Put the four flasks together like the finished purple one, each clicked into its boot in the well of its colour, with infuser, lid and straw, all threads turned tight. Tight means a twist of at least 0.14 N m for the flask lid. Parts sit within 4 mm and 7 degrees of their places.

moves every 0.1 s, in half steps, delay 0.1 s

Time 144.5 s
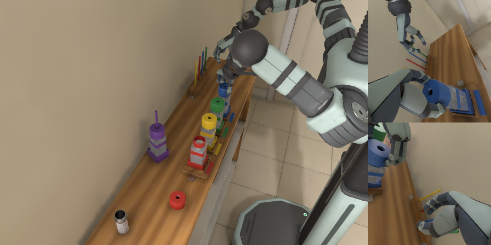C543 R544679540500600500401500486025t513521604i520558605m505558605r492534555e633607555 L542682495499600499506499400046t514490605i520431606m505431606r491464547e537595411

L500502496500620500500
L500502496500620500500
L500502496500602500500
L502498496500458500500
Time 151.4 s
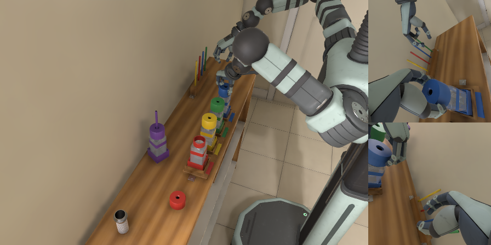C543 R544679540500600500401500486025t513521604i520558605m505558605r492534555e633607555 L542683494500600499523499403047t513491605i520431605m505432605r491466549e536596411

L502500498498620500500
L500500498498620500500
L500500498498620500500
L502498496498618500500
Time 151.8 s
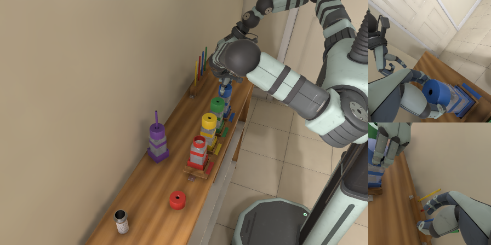C543 R544679540500600500401500486025t513521604i520558605m505558605r492534555e633607555 L542683495500600499440499420046t513491605i520431605m505432605r491465547e536601417

L502498496498620500500
L502498496498618500500
L502498496498598502500
L502498494500570502500
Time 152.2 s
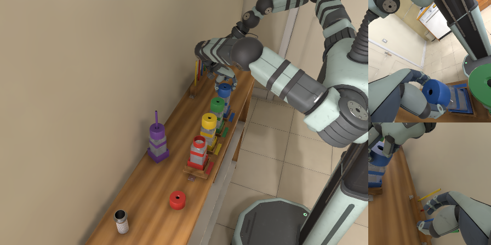C543 R544679541500600500401500486025t513521604i520558605m505558605r492534555e633607555 L542684495500600500400500495046t513491605i520431605m505432605r491465547e546610435

L502496494500540500500
hold
hold
hold
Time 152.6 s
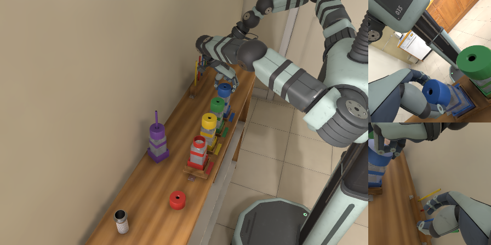C543 R544679540500600500401500486025t513521604i520558605m505558605r492534555e633607555 L542684494500600500402500520046t513491605i520431605m505432605r491465547e548613439

L502498498500500502500t500485498r500499500
Lt500493500i500504500m500504500
L502496496t500501500i500499500m500500501r500501500
Lm500499500r500501500
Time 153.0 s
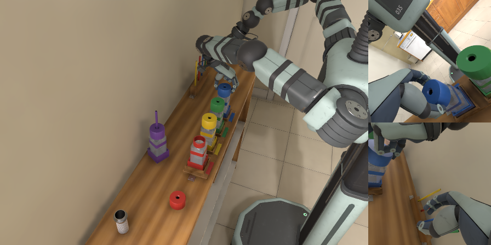C543 R544679540500600500401500486025t513521604i520558605m505558605r492534555e633607555 L542684495500600500402500520048t513492605i520431605m505432605r491464547e548613439

L502496496500496500500i500499500
L502498496500480500500t500501500i500499500m500499499
L502500496502458500500i500498500m500498500
L502500496502430500500t500505500i500495500m500494500r500500501
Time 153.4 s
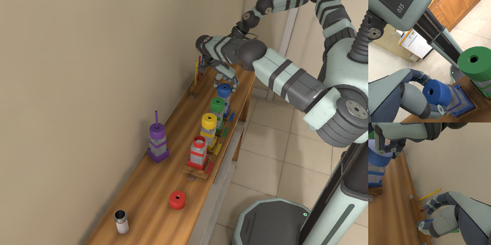C543 R544679541500600500401500486025t513521604i520558605m505558605r492534555e633607555 L542683495500600500400500510051t512493605i520429605m505430605r491465547e546610436

L502498496502404500500t500506500i500494500m500492500r500501504
L502498494502392500500t500504500m500494500r500502505e452464414
L502498496502390500500r500501505
L502498496500392500500r500500504
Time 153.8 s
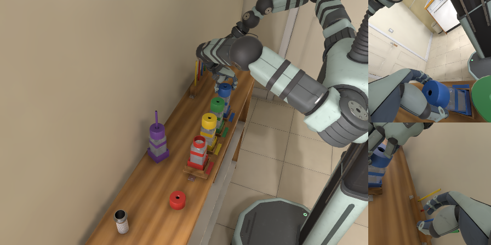C543 R544679540500600500401500486025t513521604i520558605m505558605r492534555e633607555 L542684494500600499418499442063t512498605i520423605m505423605r491466551e537602418

L502498498502392500500r500500503
L502498500502392500500
L502498498502390500500e502486490
L500498498502390500500
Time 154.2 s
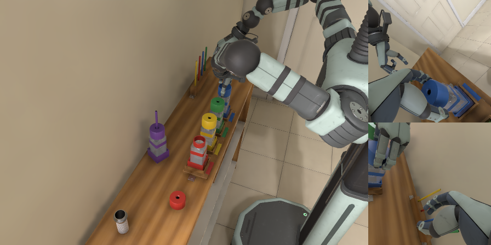C543 R544679540500600500401500486025t513521604i520558605m505558605r492534555e633607555 L542683494500600499486499401063t512499605i520423605m505422605r491467555e535597410

L500498498502392500500
L500498500502390500500
L502498500502390500500
L502498500500390502500
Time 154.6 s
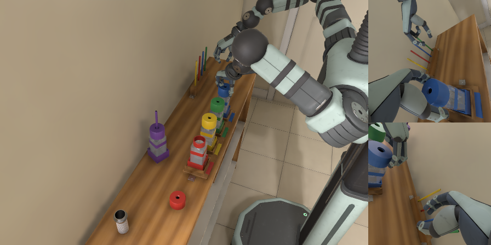C543 R544679540500600500401500486025t513521604i520558605m505558605r492534555e633607555 L542683494501600499562499421063t512499605i520423605m505422605r491467555e545593424

L502498498500396502500
L502498498502434502500
L502500496502474500500
hold
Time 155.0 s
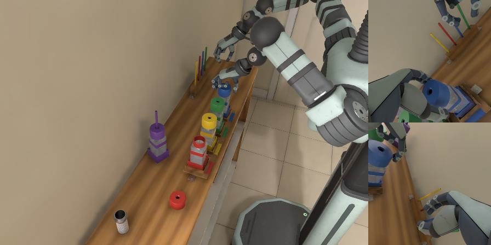C543 R544679541500600500401500486025t513521604i520558605m505558605r492534555e632607555 L543683495500600500595500470063t512499605i520423605m505422605r491467555e555596436

hold
hold
hold
hold
